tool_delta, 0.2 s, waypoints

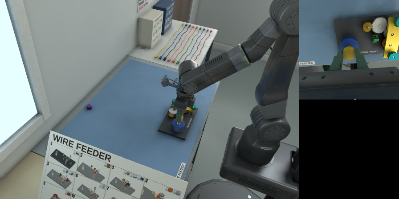R 179 740 781, 0 100 0, 39 0 92, 29. Base. Camera 1688, 4 64 77, 100 -7 0

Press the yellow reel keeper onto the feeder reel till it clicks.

R499501504500500500488 B500500500
